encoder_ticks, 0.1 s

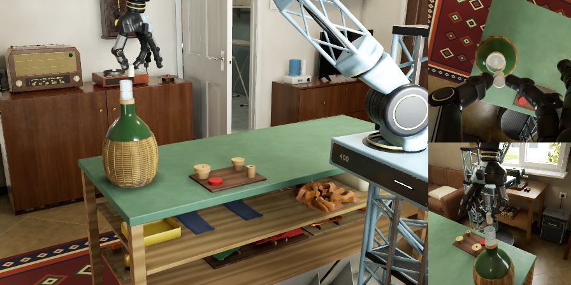R joints 21 42 -51 68 31 69 92, 597 -626 422, 8 -25 -97, -94 -35 1, 16, tips 0 -22 175, 30 96 176, 0 18 177, -30 99 175. Torso joints 509. Base. Camera 992 850 612, -41 -86 -30, -90 43 -1
2289,2530,1469,2826,2399,2829,3096,16,0,-22,175,30,96,176,0,18,177,-30,99,175,509,0,0,2048

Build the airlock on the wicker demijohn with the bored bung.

2291,2529,1471,2828,2404,2823,3094,2,0,-13,172,30,95,176,0,6,172,-30,99,175,509,0,0,2048
